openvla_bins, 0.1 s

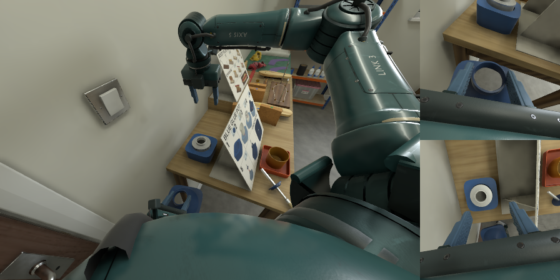R -15 -145 509, 12 57 81, 96 15 -24, 66. L -112 214 524, 22 -29 93, 97 16 -18, 57. Base. Head -27 46. Camera 1427, 0 -70 -72

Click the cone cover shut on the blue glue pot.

144 134 121 123 122 122 152 130 114 120 128 124 126 110 128 128 128 128 128
